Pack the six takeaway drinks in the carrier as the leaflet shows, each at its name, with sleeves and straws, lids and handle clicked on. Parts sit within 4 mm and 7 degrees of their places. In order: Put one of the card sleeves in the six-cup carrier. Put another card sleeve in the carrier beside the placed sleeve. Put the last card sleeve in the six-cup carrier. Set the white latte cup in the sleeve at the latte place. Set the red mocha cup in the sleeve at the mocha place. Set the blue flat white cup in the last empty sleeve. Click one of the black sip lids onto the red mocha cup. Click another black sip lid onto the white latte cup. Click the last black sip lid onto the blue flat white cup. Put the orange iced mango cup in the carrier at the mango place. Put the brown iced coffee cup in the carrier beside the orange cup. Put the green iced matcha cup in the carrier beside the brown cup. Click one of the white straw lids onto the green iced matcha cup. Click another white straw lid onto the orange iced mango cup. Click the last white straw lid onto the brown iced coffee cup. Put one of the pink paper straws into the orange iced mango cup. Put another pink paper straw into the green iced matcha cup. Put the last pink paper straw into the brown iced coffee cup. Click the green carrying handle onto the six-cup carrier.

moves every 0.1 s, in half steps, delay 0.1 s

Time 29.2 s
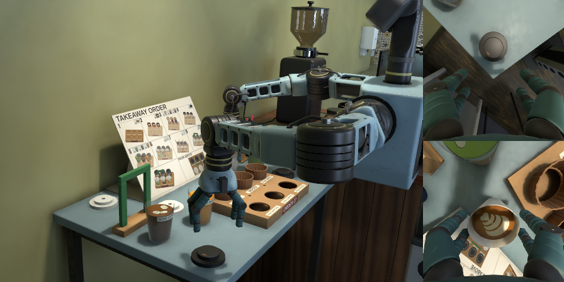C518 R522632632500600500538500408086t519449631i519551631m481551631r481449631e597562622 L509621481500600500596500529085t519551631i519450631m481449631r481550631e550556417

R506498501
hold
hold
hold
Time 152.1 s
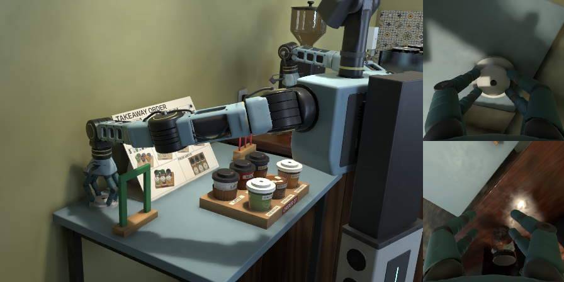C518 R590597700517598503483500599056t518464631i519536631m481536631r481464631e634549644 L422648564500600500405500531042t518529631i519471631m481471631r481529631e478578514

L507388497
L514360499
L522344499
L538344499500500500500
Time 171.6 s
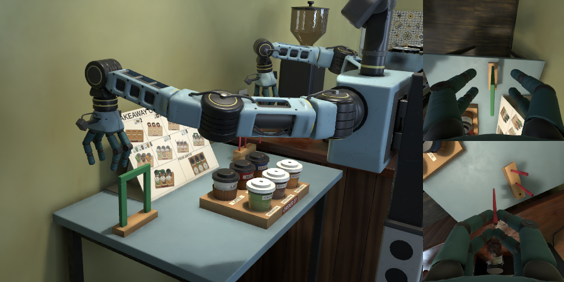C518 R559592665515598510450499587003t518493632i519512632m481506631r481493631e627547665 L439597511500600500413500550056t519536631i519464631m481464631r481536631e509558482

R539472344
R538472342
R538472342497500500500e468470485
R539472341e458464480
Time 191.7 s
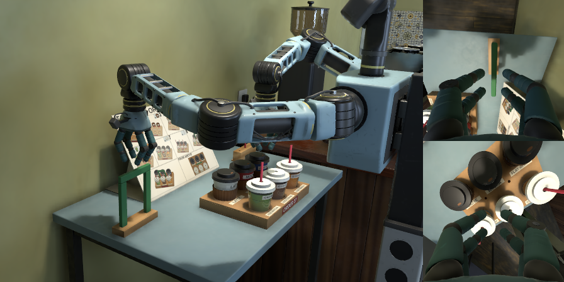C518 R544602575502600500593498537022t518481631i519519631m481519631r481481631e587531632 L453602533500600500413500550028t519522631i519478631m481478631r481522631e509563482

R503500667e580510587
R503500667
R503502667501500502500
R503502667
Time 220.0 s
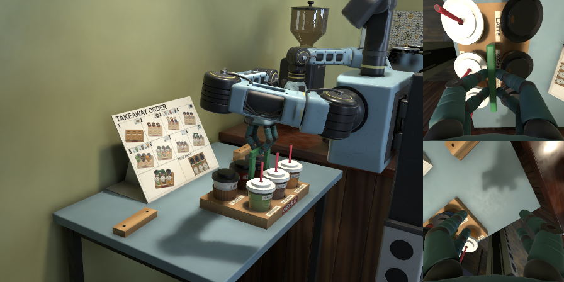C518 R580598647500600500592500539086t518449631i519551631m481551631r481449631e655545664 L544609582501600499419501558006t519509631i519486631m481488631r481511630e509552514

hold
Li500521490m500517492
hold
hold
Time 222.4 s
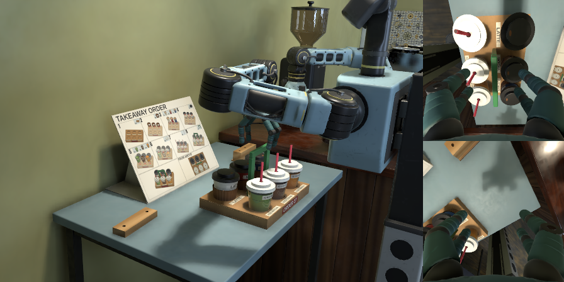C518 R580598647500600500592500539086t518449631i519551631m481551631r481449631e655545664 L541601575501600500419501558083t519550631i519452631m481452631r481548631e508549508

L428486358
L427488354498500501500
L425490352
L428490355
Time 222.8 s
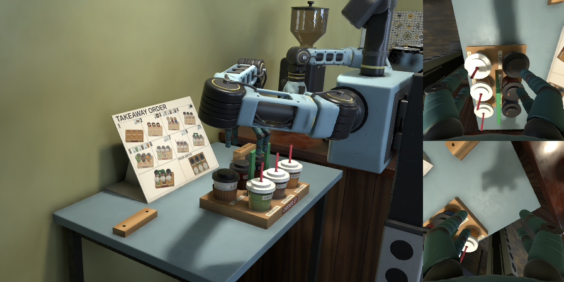C518 R580598646500600500592500539086t518449631i519551631m481551631r481449631e655545664 L529599554501600500419500558086t519551631i519450631m481449631r481550631e509551483

L431490363
L444492386498500501500
L459494413
L475496446
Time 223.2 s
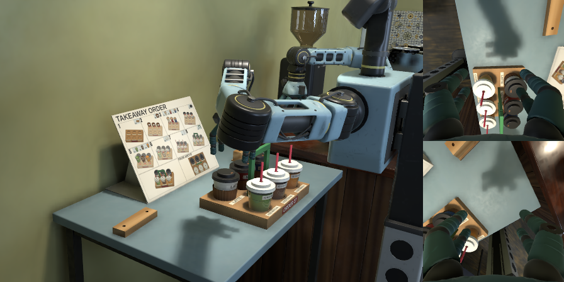C518 R580598646500600500592500538086t518449631i519551631m481551631r481449631e655545664 L518597533501600501419500558086t519551631i519450631m481449631r481550631e520555459

hold
hold
hold
hold
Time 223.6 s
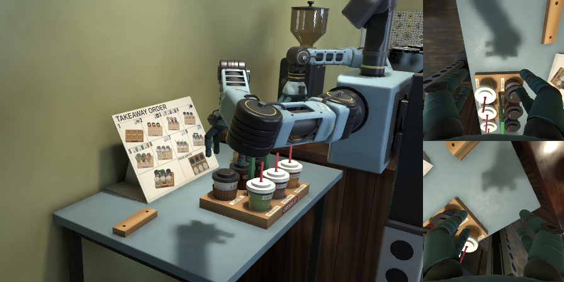C518 R580598646500600500592500539086t518449631i519551631m481551631r481449631e655545664 L516597528500600500419500558086t519551631i519450631m481449631r481550631e524557454

hold
hold
hold
L503500500
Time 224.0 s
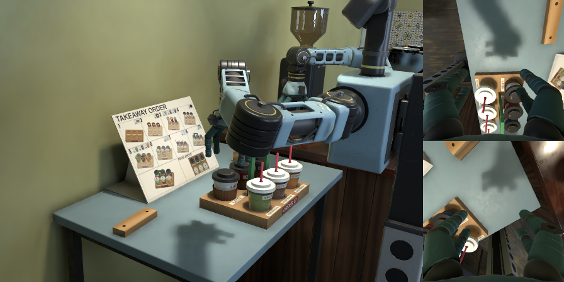C518 R580598646500600500592500539086t518449631i519551631m481551631r481449631e655545664 L516597528500600500419500558086t519551631i519450631m481449631r481550631e524557454

hold
hold
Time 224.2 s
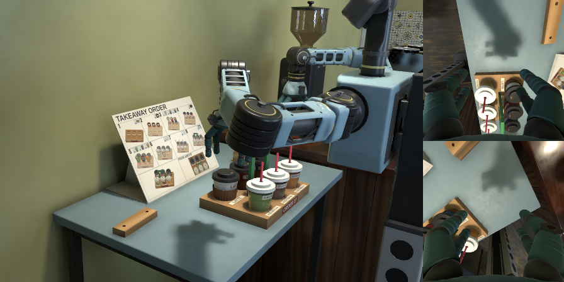C518 R580598646500600500592500539086t518449631i519551631m481551631r481449631e655545664 L516597528500600500419500558086t519551631i519450631m481449631r481550631e524557454

hold
hold
hold
hold
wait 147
done
